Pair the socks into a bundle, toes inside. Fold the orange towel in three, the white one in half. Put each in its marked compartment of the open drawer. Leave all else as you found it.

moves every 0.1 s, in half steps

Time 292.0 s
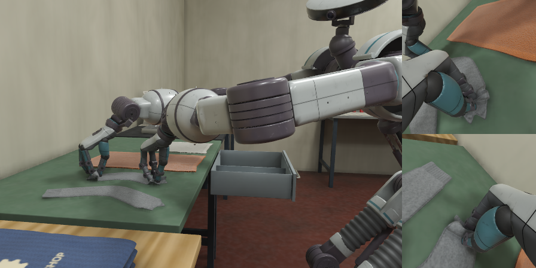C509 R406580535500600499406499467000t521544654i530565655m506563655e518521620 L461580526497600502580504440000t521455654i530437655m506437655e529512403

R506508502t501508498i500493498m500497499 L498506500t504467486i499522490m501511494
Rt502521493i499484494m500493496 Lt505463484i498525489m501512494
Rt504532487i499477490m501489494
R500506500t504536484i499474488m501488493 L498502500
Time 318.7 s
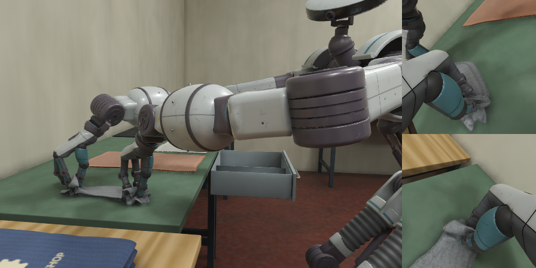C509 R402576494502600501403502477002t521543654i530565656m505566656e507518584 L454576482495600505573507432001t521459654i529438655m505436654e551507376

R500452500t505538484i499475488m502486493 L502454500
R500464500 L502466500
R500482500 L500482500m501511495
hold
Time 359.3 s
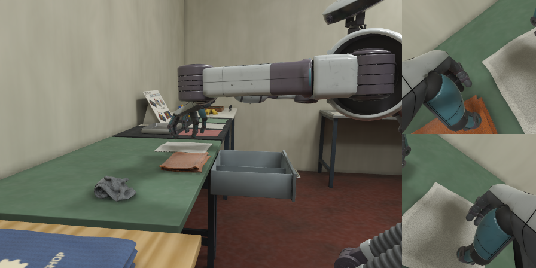C509 R489561681498600500401498517060t521518653i530598655m506598654e632511670 L481561632499600500598501483060t521482653i530402654m506402655e497500508

R480510604 L480510606504500504500e544508599
R484526592502502502500 L480524594e544514587
R486540574 L484540576e540522571
R493550546 L489550548502500504500e529528545
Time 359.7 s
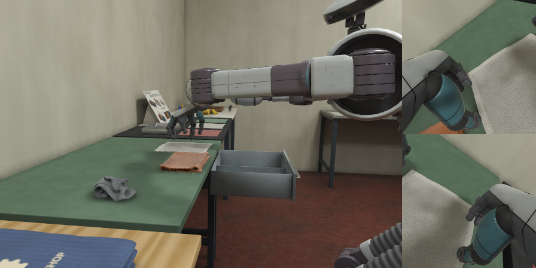C509 R486567699497600499402497518060t521518653i530598655m506598654e625513667 L478567650498600500599502483060t521482653i530402654m506402655e506503527

R494548520 L496550522e516526522
R498530504 L496532504
R500510498 L498510500
hold
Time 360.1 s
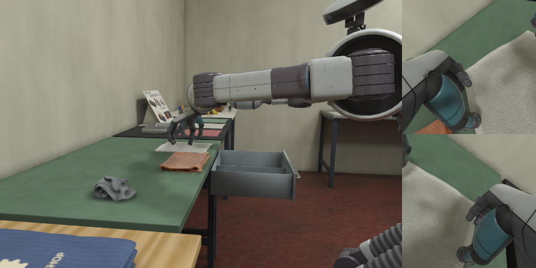C509 R485572700497600500402497518060t521518653i530598655m506598654e623515666 L477572651497600501598503483060t521482653i530402654m506402655e508506530

hold
R498512502 L498516502
R496524504 L498530502500502500500
R496532502 L498540502
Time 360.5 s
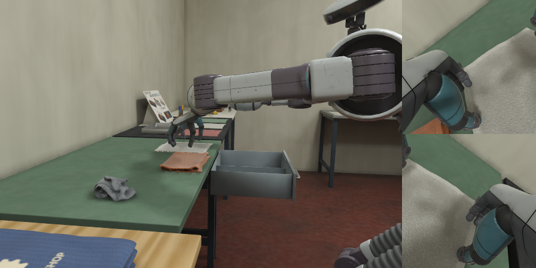C509 R485575700497600500402497518060t521518653i530598655m506598654e623517666 L478576652497600501598503482060t521482653i530402654m506402655e508508530

R498530502 L496536502
R500526500502500500500 L498530502
R500520502 L500520502
R500510500 L502512500
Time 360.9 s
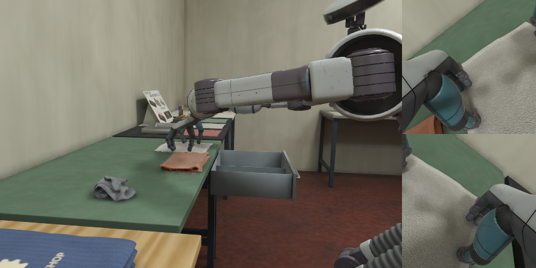C509 R485579700497600501402496518060t521518653i530598655m506598654e622519665 L477581652497600501598503482060t521482653i530402654m506402655e509511531

hold
R500508502
hold
Rt500502500i500498500m500499500 Lt500498500i500502500m500502500
R502506502t500505500i500495500m500495500 L502508500t500495500i500505500m500505500
R504506502 L504508500m500505500
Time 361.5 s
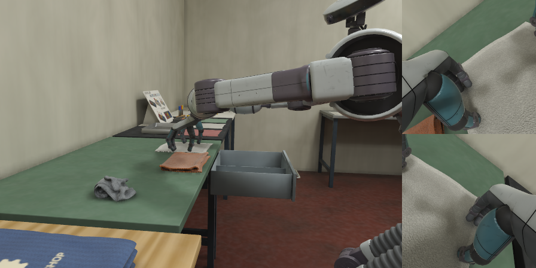C509 R485579700497600501402497518057t521519653i530596655m506596654e622519665 L478581652497600501598503482056t521480653i530404654m506404655e509512531

R506506500500500502500i500495500m500495500 L506508500i500505500m500505500
R506506500t500504500i500495500m500495500 L506508500500500502500t501496500i500505500m500505500
R506506500i500495500m500495500 L506508500t501496500i500505500m500505500
R506506500500500502500t500503500i500495500m500495500 L506508498500500502500i500505500m500505500
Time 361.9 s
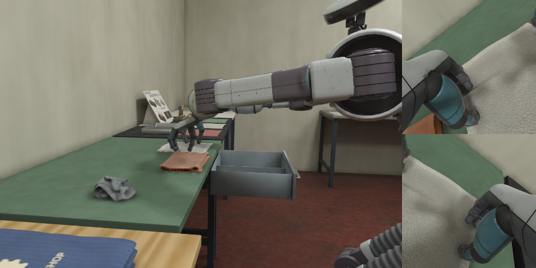C509 R486579700496600501402496518045t521524653i530590655m506590654e624519666 L479581652497600501598503482045t521476653i530410654m506410655e509512531

R506508500t500503500i500495500m500495500 L506508498t501497500i500505500m500505500
R508508500t500503500i500495500m500495500 L506508498500500504500t501497500i500505500m500505500
R508506500500500502500t500503500i500495500m500495500 L506508500t500497501i500505500m500505500e500494500
R508506500t500503501i500495500m500495500 L506508500t500497501i500505500m500505500
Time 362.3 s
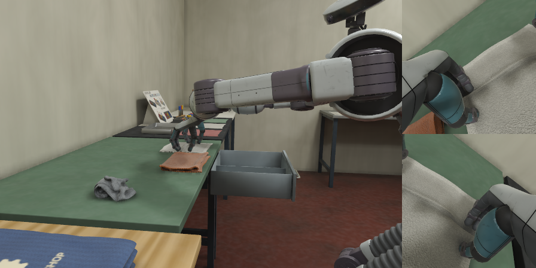C509 R488579700495600501402495518035t521529653i530584655m506583654e626519667 L480581651495600502598505482034t521471653i530416655m506416655e509511530

R508508500500500502500t500503501i500495500m500495500 L506508500t500497501i500505500m500505500
R506508500t500503500i500495500m500495500 L506508498500500502500t501496500i500505500m500505500
R506508500500500502500t500504500i500494500m500495500 L506508498t501496500i500505500m500505500
R506508500t500504500i500494500m500495500 L506508500500500504500t500496500i500505500m500505500
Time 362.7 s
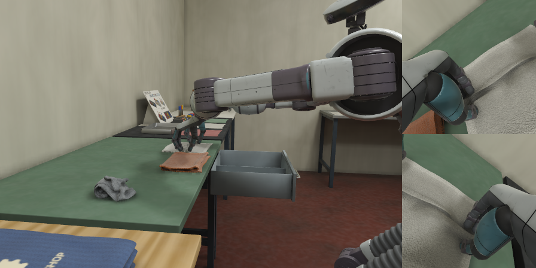C509 R489579700494600502402494518023t521534653i530577655m506577654e628520667 L482580651495600502598506482022t521465653i530423655m506423655e509511530

R508508500500500502500i500494500m500495500 L506508500t500496500i500505500m500505500
R508508500t500504500i500494500m500495500 L506508500t500496500i500505500m500506500
R508508500500500502500t500503501i500494500m500495500 L506508498500500502500t501496500i500505500m500506500
R506506500t500503501i500493500m500495500 L506508498t500496501i500506500m500506500
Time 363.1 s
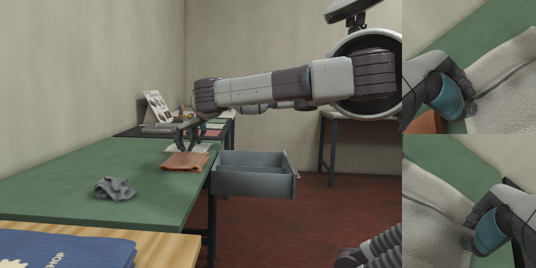C509 R491579699493600502402493518010t522540653i530570655m506571655e631520668 L483580651493600502598507482011t521460653i530428655m506429655e508511530

R506506500500500502500t500504501i500493500m500495500 L506508500500500502500t500496500i500506499m500506499
R506508500500500502500t500505500i500493499m500495500 L506510500t500496500i500507499m500507499
R508508500500500502500t500506500i500493499m500494500 L506510498500500504500t500494500i500507499m500507499
R508508500500500502500t500507499i500495498m500494499 L506510498m500507499
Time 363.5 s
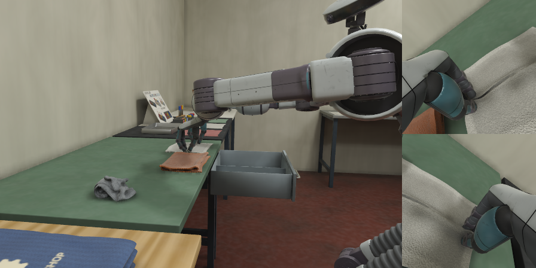C509 R492579699491600502402491518003t522543654i530566656m506566655e633520669 L484580651491600502598509482003t522457654i530433655m505434656e508511529

Rt500508498i500491497m500497498 L506510500t500492498i500507498m501505498
Rt502522493i499483494m500493496 Lt501479493i499516494m501510495
Rt503534487i498477490m501489494 Lt503468487i499524490m501514493
R500506502t504537485i498475489m501488494 L500508500t503465485i499525489m501515493
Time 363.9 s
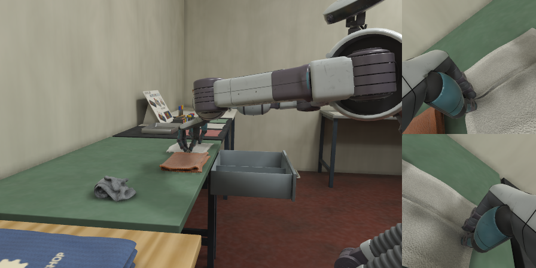C509 R492579699491600502402491518000t521543654i531563655m506563654e634520669 L485580651490600502598510482000t522455654i529434655m505436656e508511529

R502492502t504537484 L502492500i500525489m502514493
R504470502e508482506 L504472498498498498500t505465485i501526489
R506444500500500498500e508470508 L506446498t504464485
R508426498e506464508 L510426498500500498500e492458496
